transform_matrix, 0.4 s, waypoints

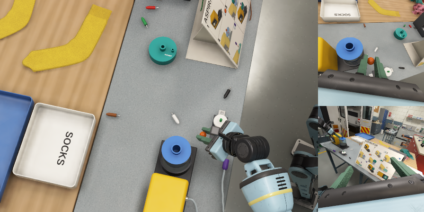R 308 -340 374, 72 63 -29, 69 -61 39, 110. L 474 348 186, 70 -14 -70, -19 -98 1, 20. Base. Camera 381 831 1638, 16 -33 -93, -90 -43 -1
right matrix: -0.068 0.691 0.719 0.308 0.480 -0.609 0.631 -0.340 0.874 0.389 -0.290 0.374; gripper: 0.110
left matrix: 0.687 -0.188 0.702 0.474 -0.123 -0.982 -0.142 0.348 0.716 0.011 -0.698 0.186; gripper: 0.020
base: 0.000 0.000 0.000

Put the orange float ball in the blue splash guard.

right matrix: -0.068 0.691 0.719 0.308 0.480 -0.609 0.631 -0.340 0.874 0.388 -0.291 0.374
left matrix: 0.694 0.051 0.718 0.513 0.042 -0.999 0.029 0.409 0.719 0.010 -0.695 0.192; gripper: 0.017
base: -0.001 0.000 0.000
